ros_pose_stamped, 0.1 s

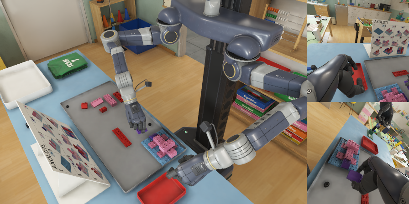R 447 5 840, 0 0 -100, 25 97 0, 14, tips 15 26 124, 15 67 125, 7 44 64, -10 42 57, -22 41 51. L 513 304 950, -4 -68 -73, -99 -5 10, 15, tips 17 -26 107, 17 -67 108, 6 -44 74, -10 -40 66, -22 -39 59. Base. Camera 831 625 1649, -45 -60 -67, -78 63 -4
right_pose: {position: {x: 0.4474, y: 0.0048, z: 0.8398}, orientation: {x: -0.125, y: -0.992, z: 0.000, w: 0.001}}
right_gripper: {position: 0.0142}
right_thumb: {thumb_x: 0.0151, thumb_y: 0.0263, thumb_z: 0.1240}
right_index: {index_x: 0.0147, index_y: 0.0671, index_z: 0.1250}
right_middle: {middle_x: 0.0068, middle_y: 0.0439, middle_z: 0.0636}
right_ring: {ring_x: -0.0098, ring_y: 0.0418, ring_z: 0.0566}
right_little: {little_x: -0.0216, little_y: 0.0408, little_z: 0.0511}
left_pose: {position: {x: 0.5128, y: 0.3039, z: 0.9497}, orientation: {x: 0.685, y: -0.629, z: 0.233, w: 0.284}}
left_gripper: {position: 0.0145}
left_thumb: {thumb_x: 0.0170, thumb_y: -0.0260, thumb_z: 0.1068}
left_index: {index_x: 0.0174, index_y: -0.0675, index_z: 0.1079}
left_middle: {middle_x: 0.0065, middle_y: -0.0435, middle_z: 0.0743}
left_ring: {ring_x: -0.0098, ring_y: -0.0400, ring_z: 0.0659}
left_little: {little_x: -0.0215, little_y: -0.0395, little_z: 0.0593}
base: {forward: 0.0000, left: 0.0000, turn_left: 0.000}

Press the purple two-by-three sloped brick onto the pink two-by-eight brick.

right_pose: {position: {x: 0.4448, y: 0.0135, z: 0.8472}, orientation: {x: -0.047, y: -0.999, z: -0.002, w: 0.005}}
right_gripper: {position: 0.0000}
right_thumb: {thumb_x: 0.0162, thumb_y: 0.0457, thumb_z: 0.1181}
right_index: {index_x: 0.0179, index_y: 0.0492, index_z: 0.1191}
right_middle: {middle_x: 0.0068, middle_y: 0.0448, middle_z: 0.0622}
right_ring: {ring_x: -0.0098, ring_y: 0.0426, ring_z: 0.0559}
right_little: {little_x: -0.0212, little_y: 0.0407, little_z: 0.0510}
left_pose: {position: {x: 0.5128, y: 0.3038, z: 0.9498}, orientation: {x: 0.685, y: -0.629, z: 0.233, w: 0.284}}
left_gripper: {position: 0.0150}
left_thumb: {thumb_x: 0.0172, thumb_y: -0.0255, thumb_z: 0.1068}
left_index: {index_x: 0.0174, index_y: -0.0676, index_z: 0.1080}
left_middle: {middle_x: 0.0065, middle_y: -0.0439, middle_z: 0.0737}
left_ring: {ring_x: -0.0099, ring_y: -0.0401, ring_z: 0.0654}
left_little: {little_x: -0.0213, little_y: -0.0395, little_z: 0.0590}
base: {forward: 0.0001, left: -0.0001, turn_left: 0.000}
